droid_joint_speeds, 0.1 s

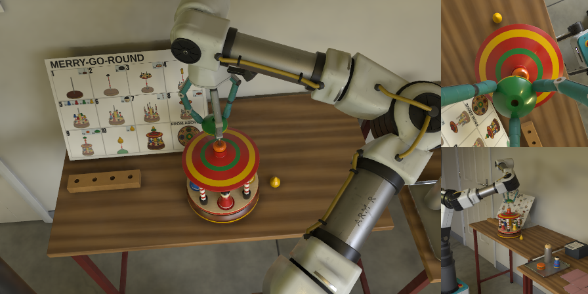R joints 127 51 -93 115 116 -101 -56, 520 -209 287, 0 -1 -100, -53 85 0, 52, tips 0 -33 198, 28 16 199, -28 16 199. Torso joints 261. Base. Camera -40 -152 979, 58 -7 -81, -18 -98 -4

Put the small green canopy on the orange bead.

[0.00, -0.02, -0.01, 0.02, 0.00, 0.03, 0.02, 0.78, 0.000, 0.000, 0.000, 0.000, 0.000, 0.000, 0.000, 0.000, 0.000, 0.000, 0.000, 0.000, 0.00]
